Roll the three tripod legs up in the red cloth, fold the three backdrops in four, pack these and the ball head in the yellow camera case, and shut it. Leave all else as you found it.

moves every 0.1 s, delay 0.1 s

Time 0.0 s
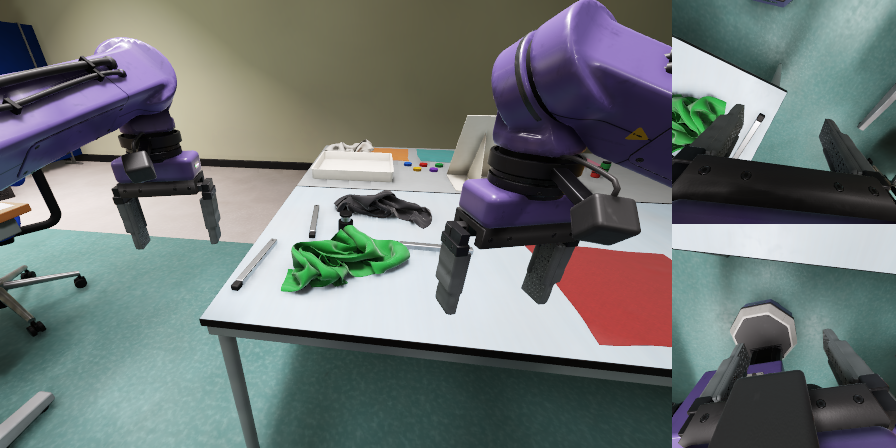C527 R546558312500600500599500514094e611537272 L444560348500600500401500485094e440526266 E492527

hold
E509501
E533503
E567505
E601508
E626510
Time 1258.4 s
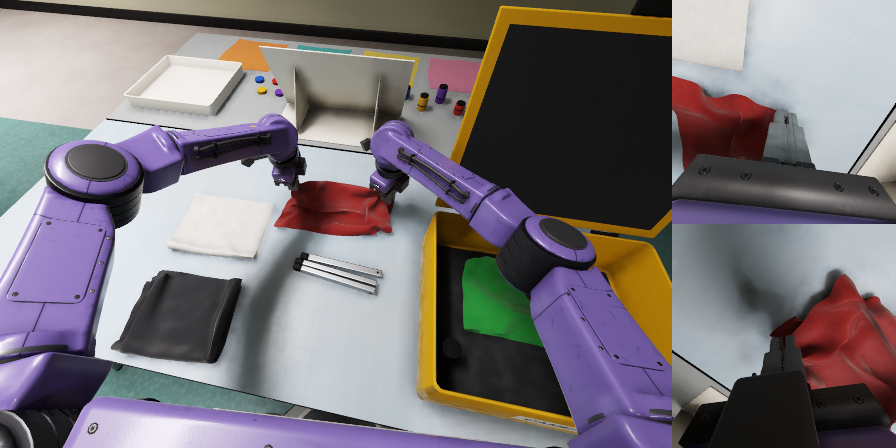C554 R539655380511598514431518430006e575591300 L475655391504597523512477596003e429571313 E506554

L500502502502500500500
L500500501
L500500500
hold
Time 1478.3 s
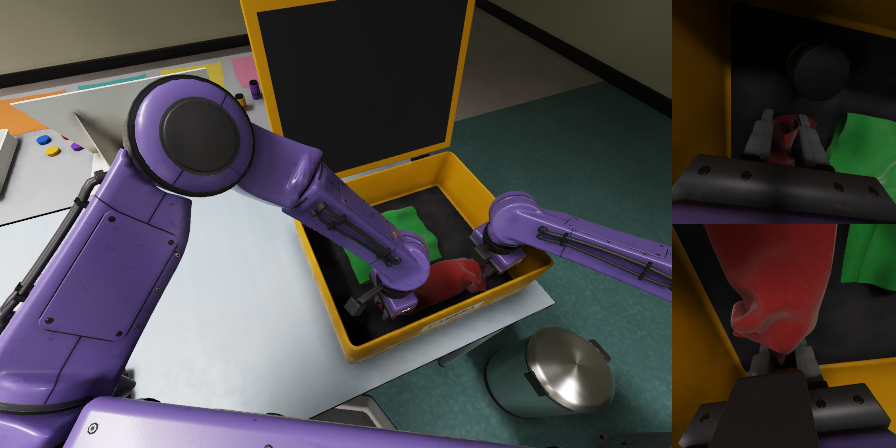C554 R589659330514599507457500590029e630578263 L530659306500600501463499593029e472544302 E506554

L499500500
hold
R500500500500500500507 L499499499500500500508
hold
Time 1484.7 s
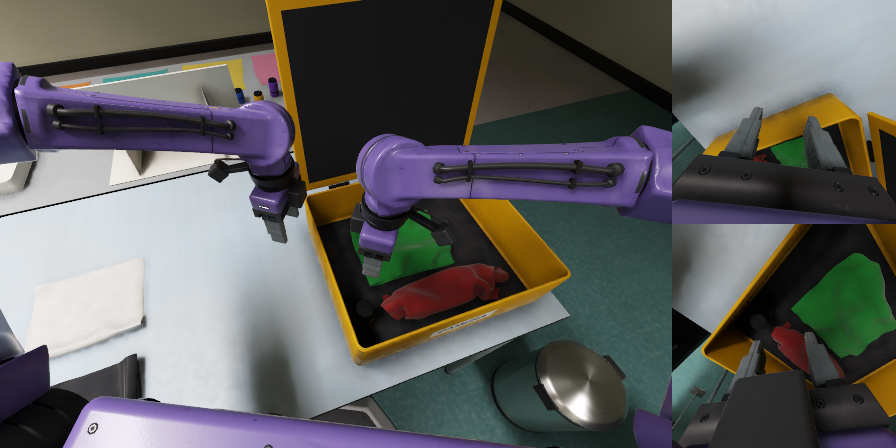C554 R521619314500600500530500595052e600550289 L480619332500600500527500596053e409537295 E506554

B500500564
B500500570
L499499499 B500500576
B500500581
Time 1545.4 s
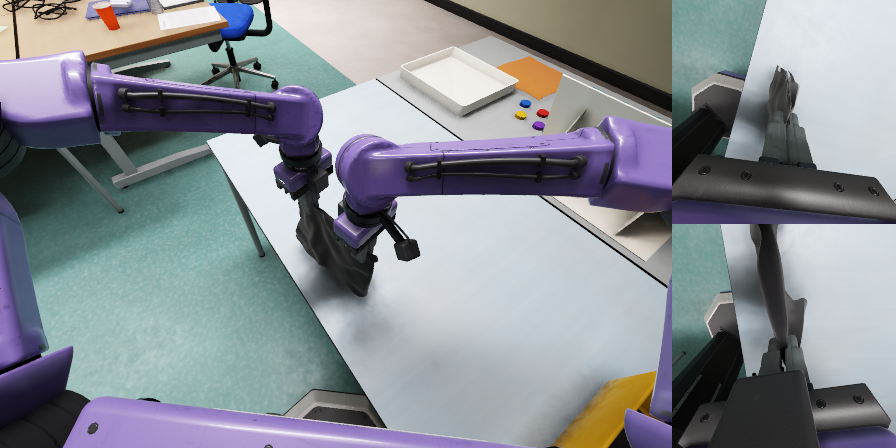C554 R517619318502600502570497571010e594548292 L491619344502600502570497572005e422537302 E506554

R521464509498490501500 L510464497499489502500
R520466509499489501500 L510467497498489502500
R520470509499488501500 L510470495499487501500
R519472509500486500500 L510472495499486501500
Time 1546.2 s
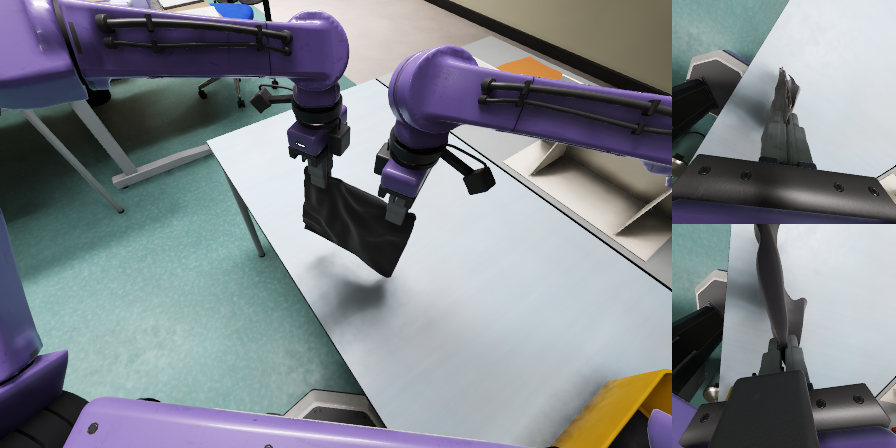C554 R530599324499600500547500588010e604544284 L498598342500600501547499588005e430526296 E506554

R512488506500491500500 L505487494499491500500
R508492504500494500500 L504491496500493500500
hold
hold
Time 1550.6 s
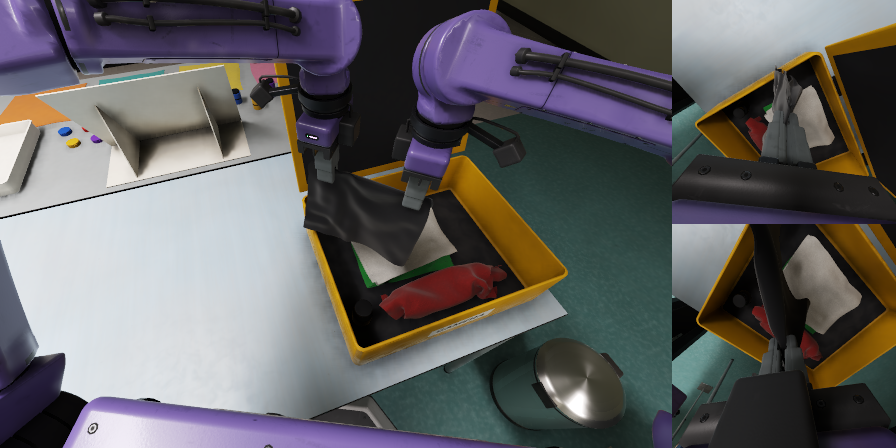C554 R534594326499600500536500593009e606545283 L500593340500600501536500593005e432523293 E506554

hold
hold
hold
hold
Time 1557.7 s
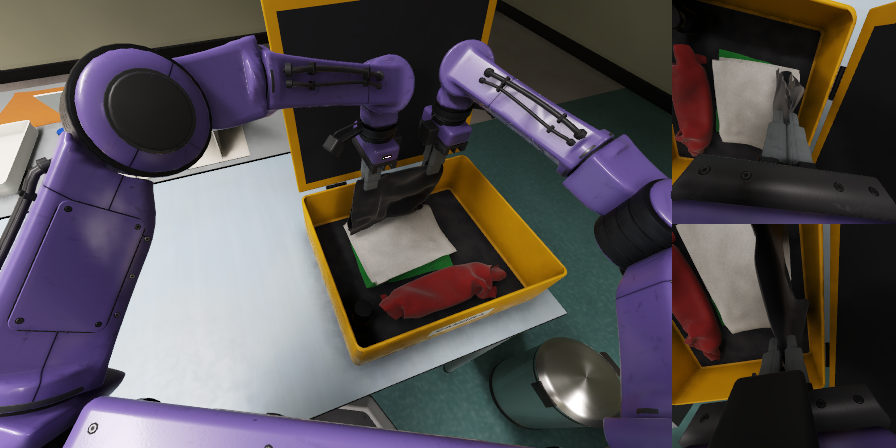C554 R556619370499600499465500594009e595570296 L522619357499600500465500594005e464538302 E506554

R505520484 L505520485
R506520484 L506521484
R506521483 L506520483
R506521483 L506521483
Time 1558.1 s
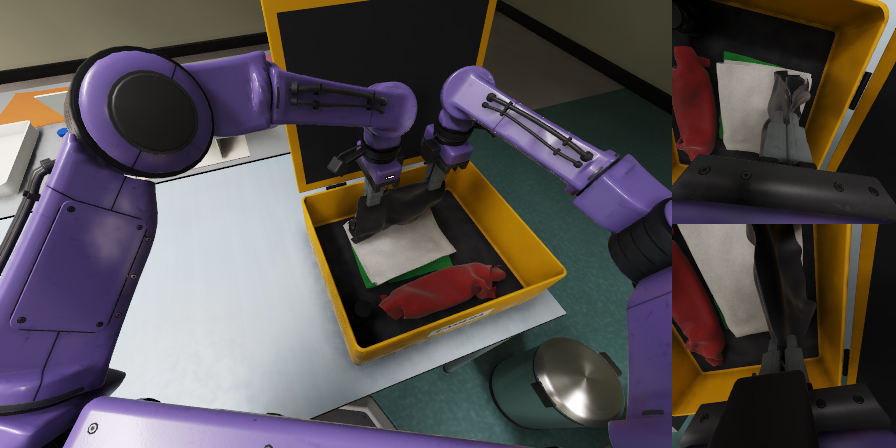C554 R558626365499600499466500594009e601574293 L523626352499600500465500594005e464539302 E506554

R506521482 L506521483
R506521482 L506521483
R506520482 L506521482
R507521482 L507520481
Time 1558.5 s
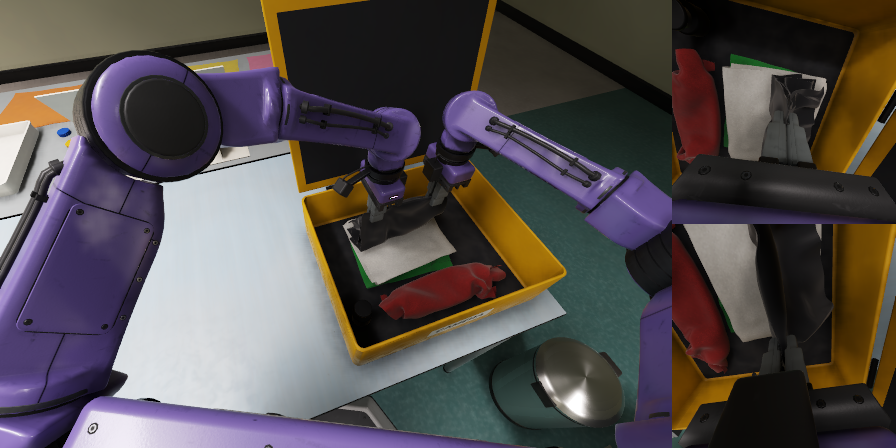C554 R560632360499600499466500594009e607577290 L525632347499600500465500594005e466539302 E506554

R507521482e515513487 L507520481
R507521481e514512488 L507520481
R506520482 L506520482
R506519483 L506519482
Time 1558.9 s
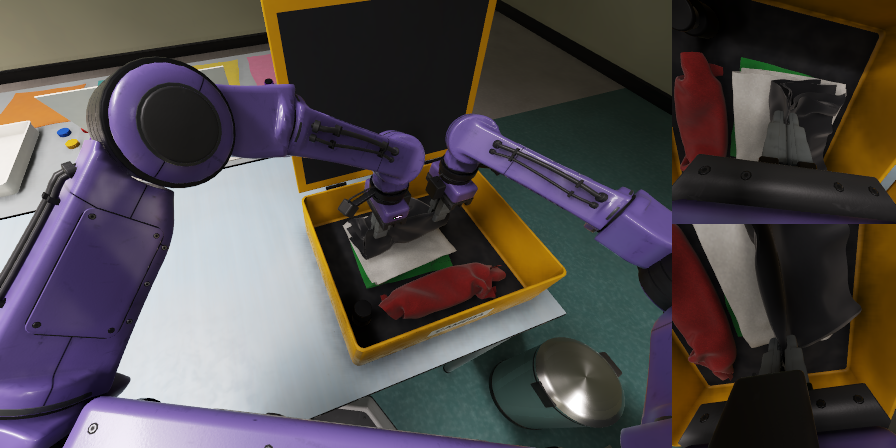C554 R562640353499600499466500594009e611580286 L528639340499600500465500594005e468540301 E506554

R506518483 L505518483
R505516484 L505517484
R506515485 L505515486
R505513486 L505514486e504505500
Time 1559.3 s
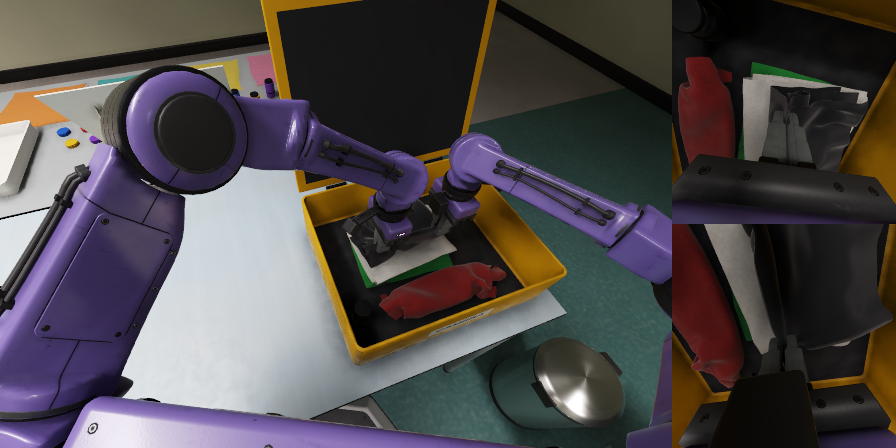C554 R564645348499600499466500594009e615582282 L529645335499600500465500594005e471540301 E506554

R505513487 L505513487e502506502
R504511488 L504511488e500506503
R503509490 L503509490e500505503
R502507493 L502506492e500504502
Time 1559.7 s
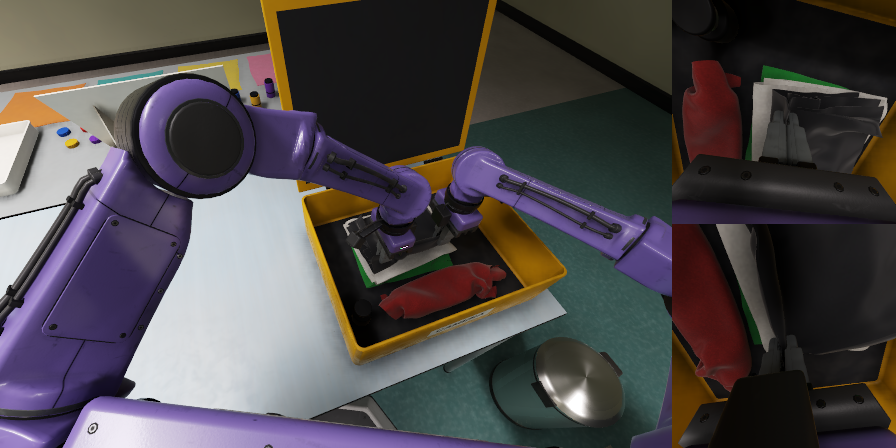C554 R565649344499600499466500594009e618583279 L531649331499600500465500594005e472542301 E506554

R501505495 L502504495
hold
hold
hold
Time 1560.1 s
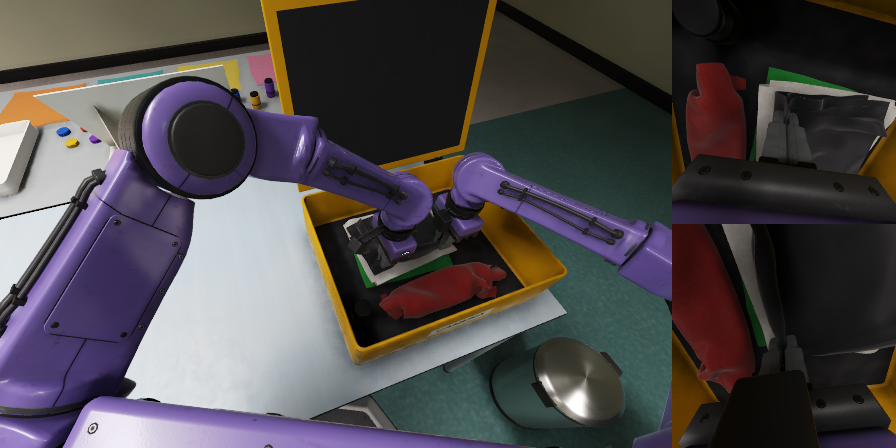C554 R566651342499600499466500594009e619584278 L532650329499600500465500594005e472543301 E506554

hold
R500499499500500500509 L500500499500500500510
R501499498500500500510 L500500498500500500513
R501500497500500500509 L501500497
R501500497500500500519 L501500497500500500510e498501502
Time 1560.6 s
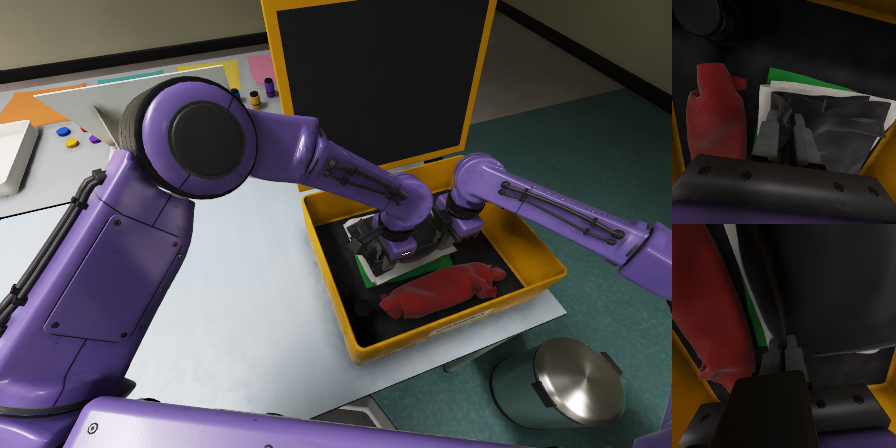C554 R566651342499600499466500594009e619584278 L532650329499600500465500594018e472543301 E506554

R501500496 L501500496e498501502
R501500497500500500521 L501500497500500500511
R501500496 L501500496
R501500497500500500507 L502500496500500500507
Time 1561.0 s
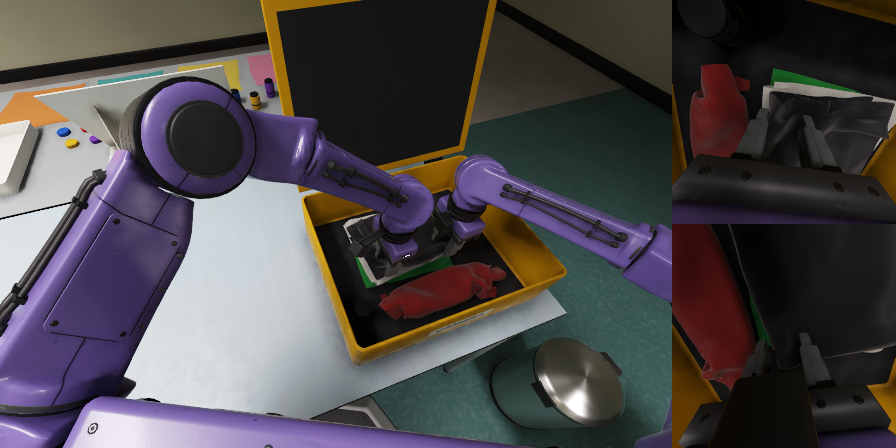C554 R567651340499600499466500594039e620584277 L532651328499600500465500594039e472543302 E506554

R501500497
R501499497 L501500497
hold
hold
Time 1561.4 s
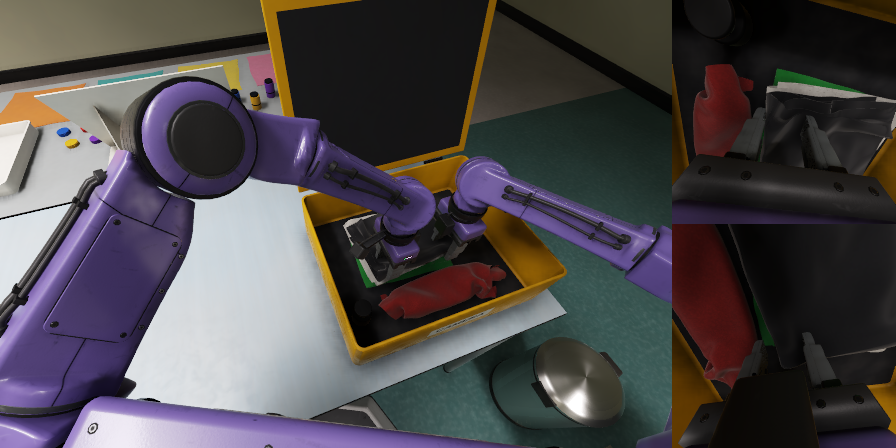C554 R567651339499600499466500594046e621584276 L532651327499600500465500594046e472543301 E506554

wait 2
R500499500 L500498500
R500494500e500497499 L500493500e499493500
R500486500e500489499 L500486500e500486500
R500478500e500480500 L500478500e500478500
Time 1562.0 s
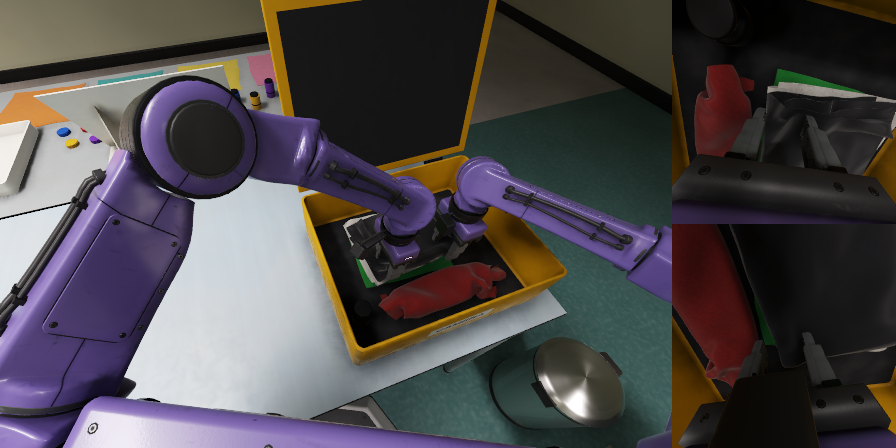C554 R567651339499600499466500594046e621584276 L533650327499600500465500594046e472543301 E506554

R500470500e500473500 L500471499e499472499
R500467500e500470500 L500467499e498469499
R500467500e500469500 L500466500e498468499
R500469500e500470500 L500469500e499470500
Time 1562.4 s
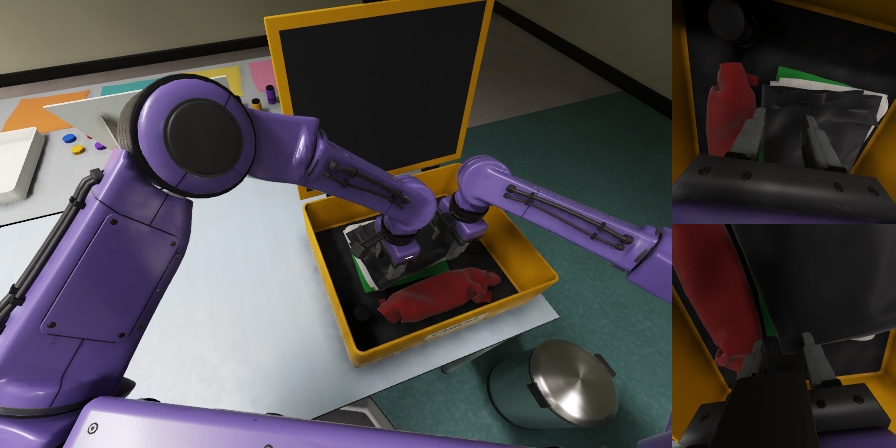C554 R567650339499600499466500594046e621584276 L533649327499600500465500594046e472542301 E506554

R500470500e500470500 L500470500e500470500
R500470500e500470500 L500470500e500470500
R500470500e500470500 L499469500e500469500
R500470499e500470500 L499470500e500470500
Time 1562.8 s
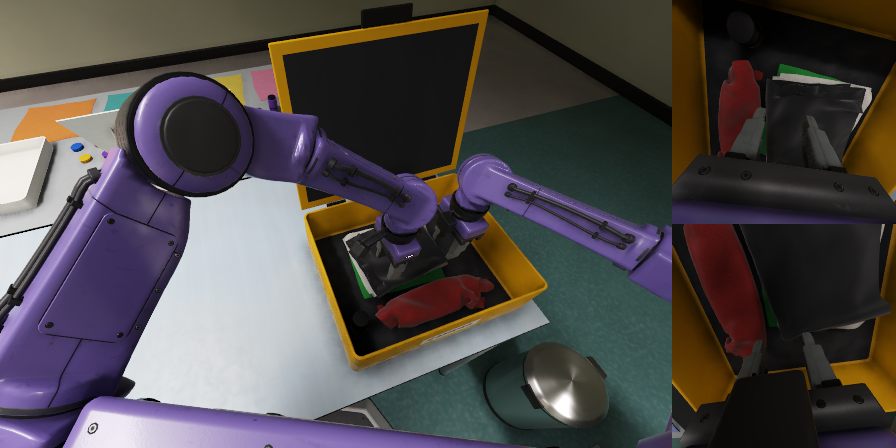C554 R567649339499600499466500594046e621584276 L533649327499600500465500594046e472542301 E506554

R499470499e500470500 L499471500e500470500
R499471500e500470500 L500471500e500471500
R500473500e500472500 L500473500e500472500
R500477500e499475500 L500477500e501475501
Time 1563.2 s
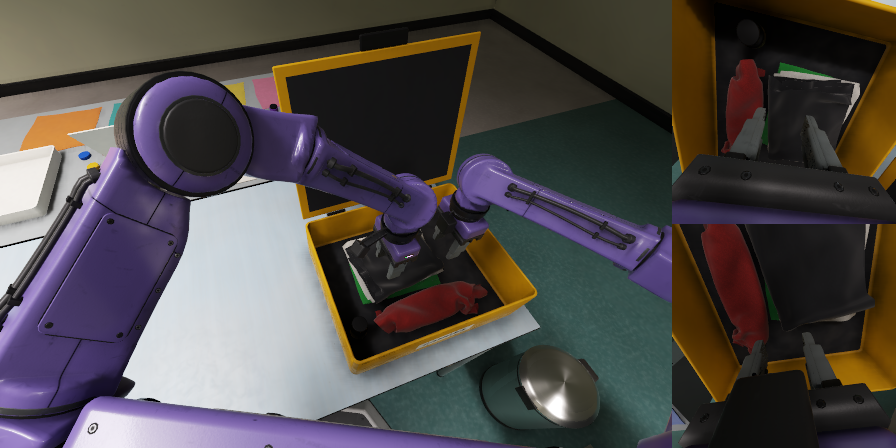C554 R567649339499600499466500594046e621583276 L532649327499600500465500594046e472542301 E506554

R500484500e499481500 L500485500e502482501
R500492500 L500492500e501490501
hold
hold
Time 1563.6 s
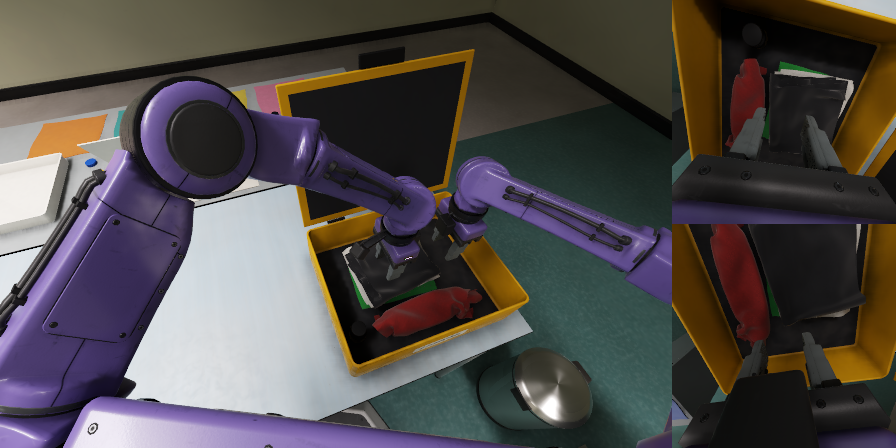C554 R567651339499600499466500594046e621584276 L533651327499600500465500594046e473543301 E506554

hold
hold
R499497500500502500500 L497499499
R499494501501504500500 L494498499
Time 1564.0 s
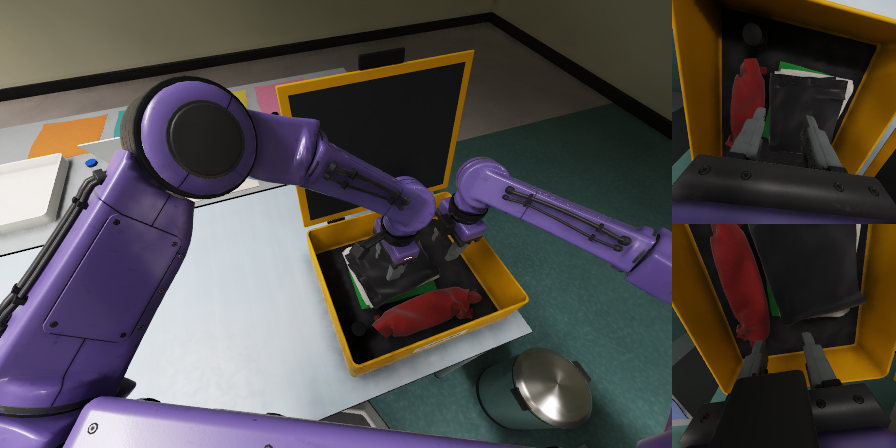C554 R567651339499600499466500594046e621584276 L532650327499600500465500594046e472543301 E506554

R498489503501509501500 L487498499
R498485504502514502503 L481496499
R497480505503519503500 L475495498
R497477505503521503500 L471494498
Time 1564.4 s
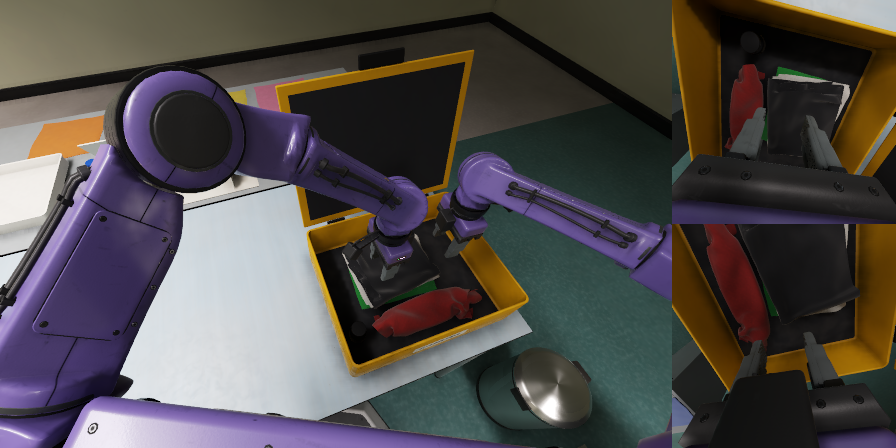C554 R567648340498600501476499597049e621583276 L528650327499600500465500594046e470541301 E506554

R496474506503523503500 L469495497
R497474507503523503500e502490499 L468495498500501500500
R497474508503524504500e503492497 L469495498
R497474508503524504503e503492497 L470495498
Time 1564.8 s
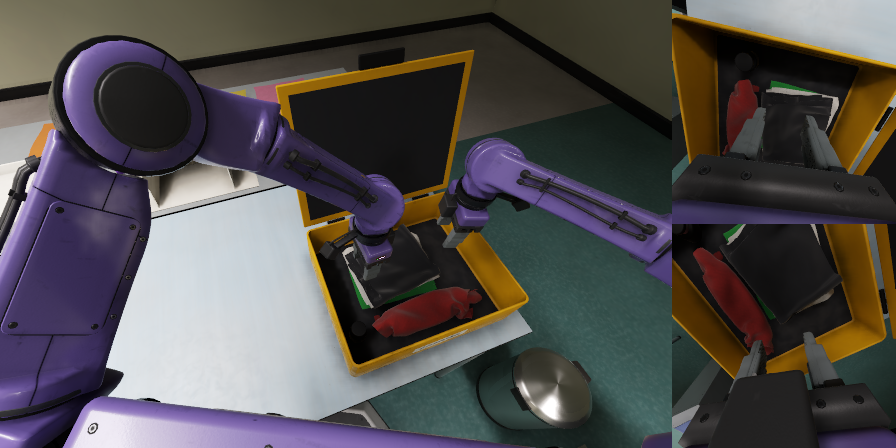C554 R566640342495600505501495600049e622579275 L518648326500600500466500594046e464536301 E506554

R497475508503524504500e501489500 L471495498500500500500
R496475508504524503500e501489499 L471496498
R496475508504524503500e500489501 L472496498
R496474508503524503500e499489500 L473496499
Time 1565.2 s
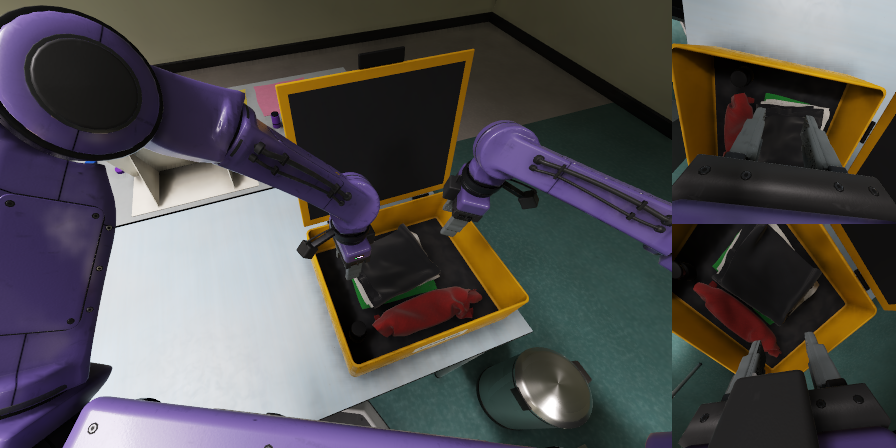C554 R565631345493599511529491595052e623576275 L509646325500600500466500594046e456532300 E506554

R496475508503523504500 L474497499500500500500
R496475508502523505503 L476497500
R495475508502523507500 L477497500
R495475508501523508500 L477498500
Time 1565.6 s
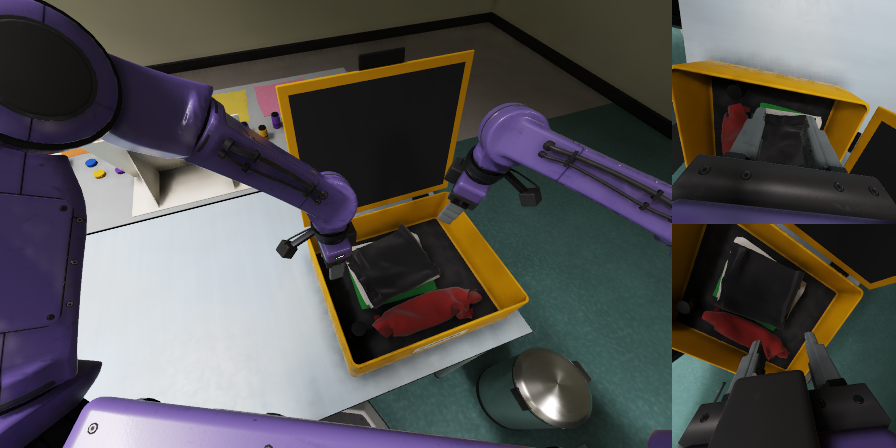C554 R563623348492598516553491584055e623572275 L501646325500600500466500594046e450529299 E506554

R495476507501523508500 L478498500
R495476507500523508500e499492500 L478498500e482497499
R494476507500523508500 L479498501
R494476507500523509500 L480498501
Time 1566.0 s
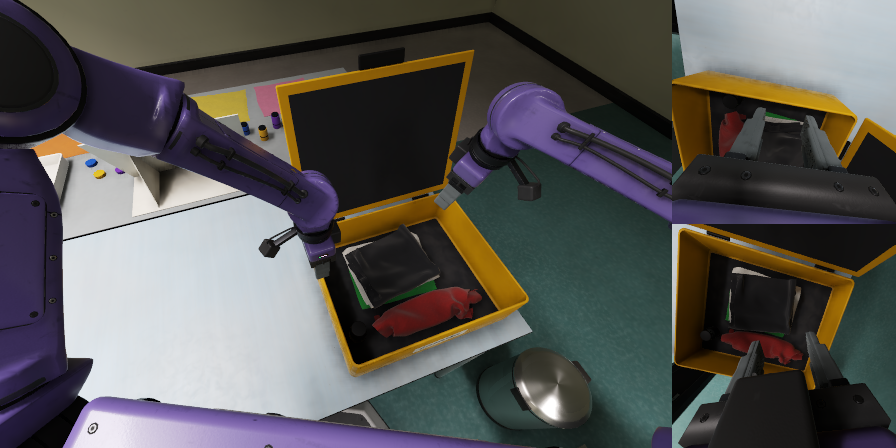C554 R562615350488597520574496567055e622569275 L494645325500600500466500594046e445527298 E506554

R494475508501523509503 L480498501
R494475507501523509500 L481498501
R494476507501522508500 L482498501
R494476508501522508500e497492502 L482498501
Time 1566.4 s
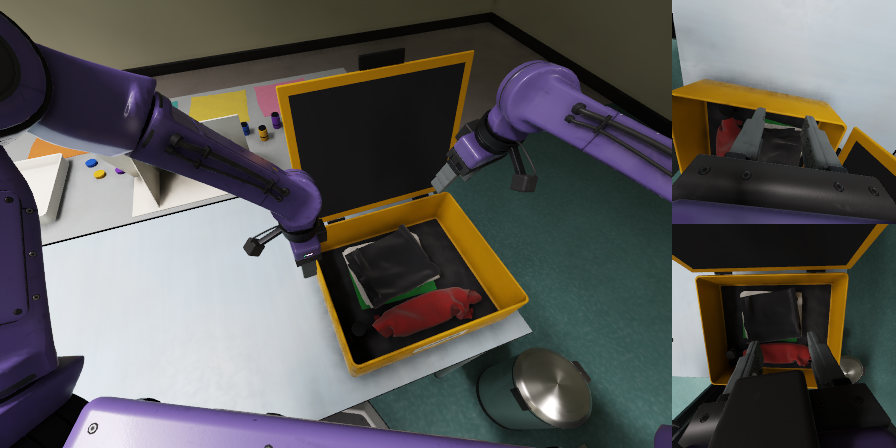C554 R560608352484596524589504546058e622566275 L487645325500600500466500594046e440527297 E506554

R493476508501523508500 L482498502
R493476509501523509503 L482498502
R493476509501523509500 L482499501
R493476509501523509500 L481499501
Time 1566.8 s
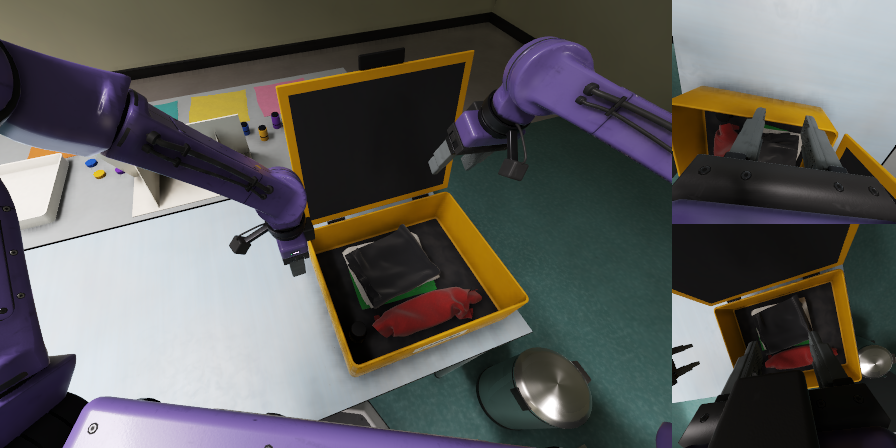C554 R558600355482594529597512522061e621562276 L481644326500600500466500594046e435526296 E506554

R493477510500523508500 L482499501
R492477511500523508500e493490505 L482499501
R492477512501522508500 L481499501
R491477512501522509504 L481499501
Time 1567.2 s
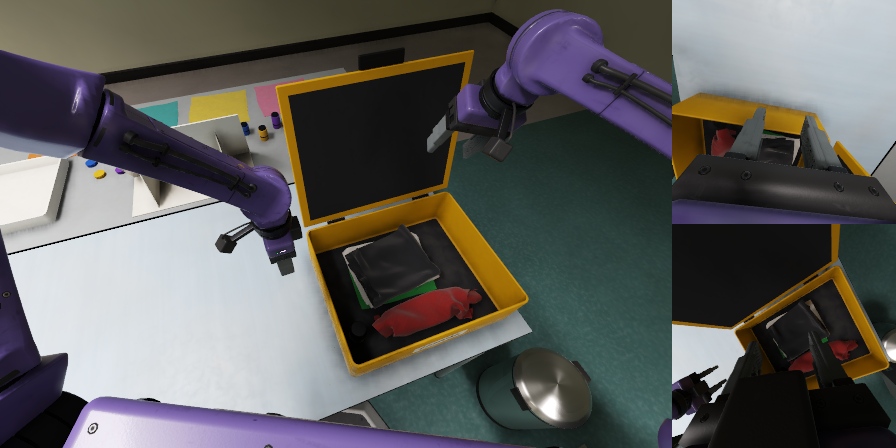C554 R555592359481592534598521496061e619558277 L475644327500600500466500594046e431525295 E506554

R491478513501522509500 L480499501
R490478514500522510500 L481500500
R489478516499521511500 L480500500e483501494
R487477519498520513500 L480500500e483502494
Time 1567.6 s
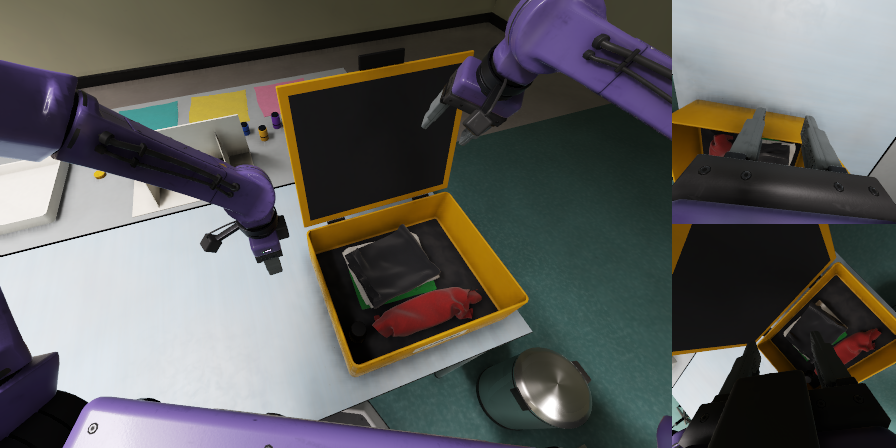C554 R552585363481590539591531473065e616555279 L469643327500600500466500594046e426525293 E506554

R486478522498520514500 L480500500
R485478526498520515503 L480500499
R483479529498519515500 L480500499
R482479532498519515500e474494518 L479500499
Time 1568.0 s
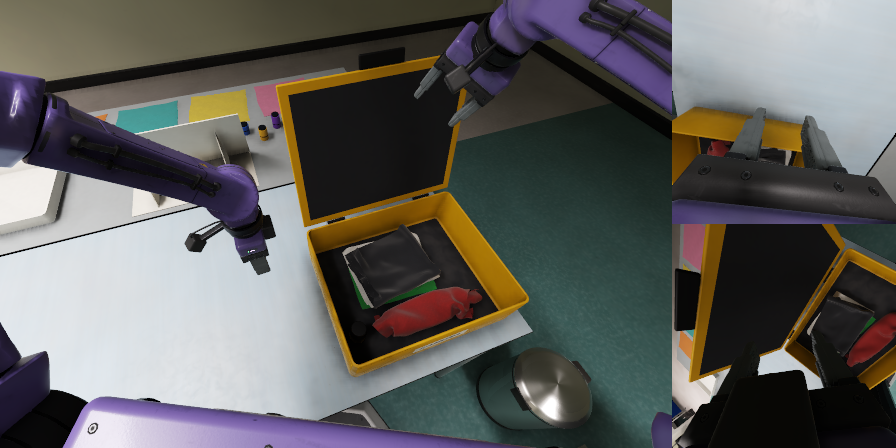C554 R549578369477588541579542455068e611551282 L464643327500600500466500594046e421525291 E506554

R480479534498519514500e470495519 L479500499
R478479537498519514503 L479500499
R477479539498520515500 L479500499
R477479540499519515500 L480500498
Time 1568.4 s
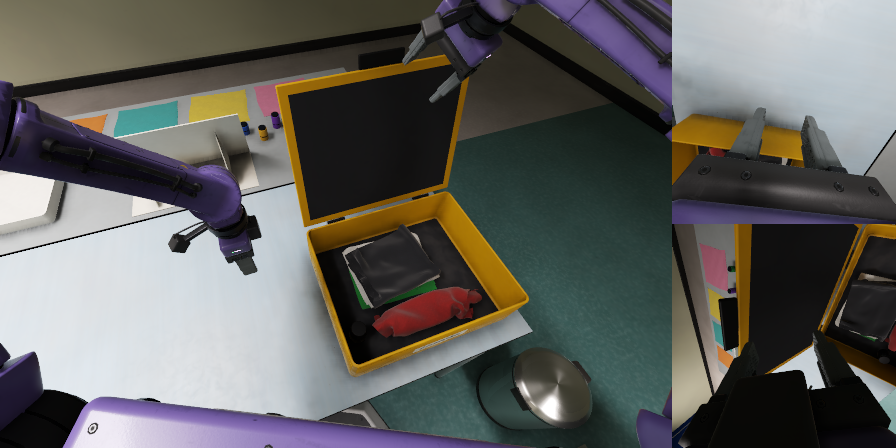C554 R541571381471585544557552436071e601549288 L456643326500600500466500594046e416525289 E506554

R479481538499518514500 L481500498
R481483534499516512500 L483500498
R486487526499513509500 L487500499
R490491518500509506500 L491500500
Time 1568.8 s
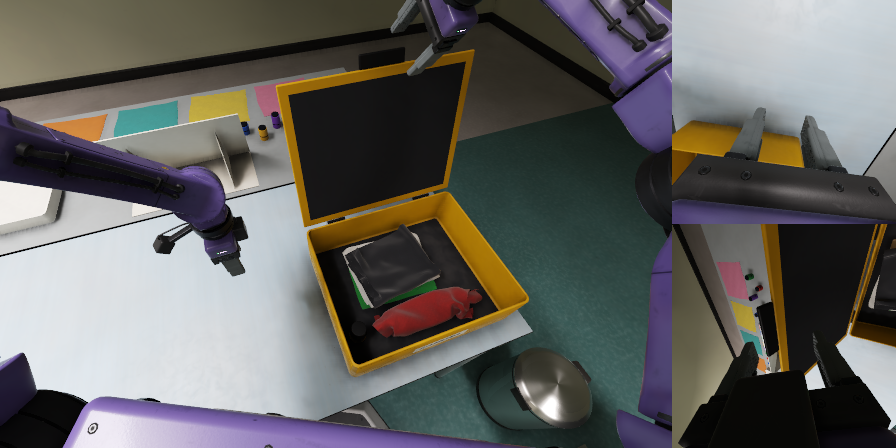C554 R535565393468581548534557426071e587546294 L450643326500600500466500594046e412525286 E506554

R495495510
R499497505
hold
hold
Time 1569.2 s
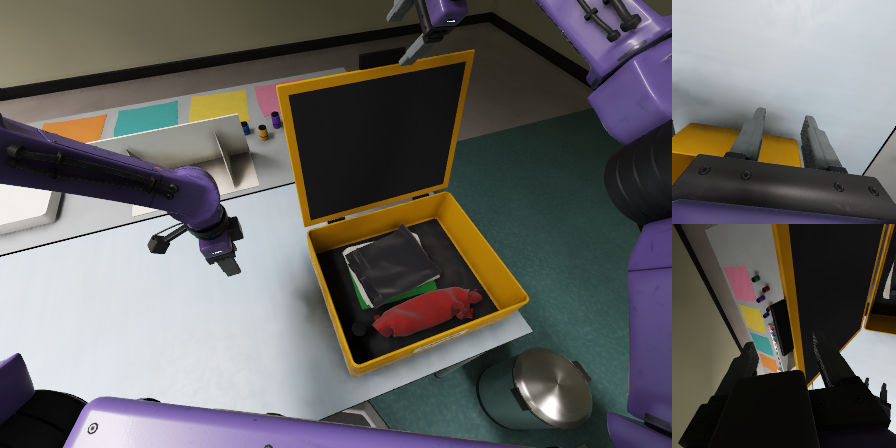C554 R533563397468580550527559424071e580546295 L448643326500600500466500594046e410525285 E506554

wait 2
R499502501
R498505503
R496512507
R493517510500500500497
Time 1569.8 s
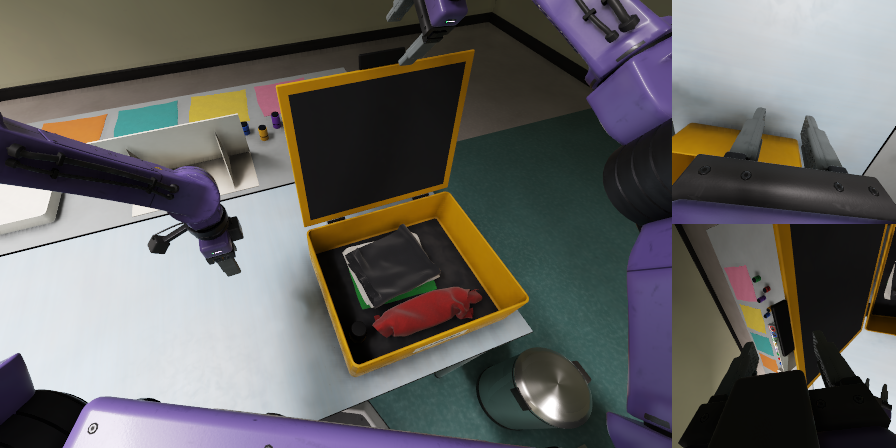C554 R533563397468580550528559424071e580546296 L448643326500600500466500594046e410525285 E506554

R492521512
R490523513
R492521513500500501500
R492520511500500501492
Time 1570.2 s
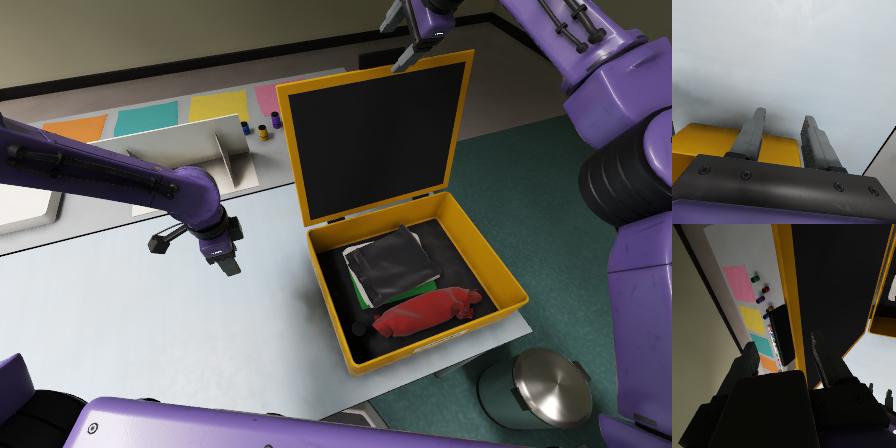C554 R531570401468580550528559424068e576549297 L448643326500600500466500594046e410525285 E506554

R493517510
R494515509500500500495
R495511507
R497507504500500500496
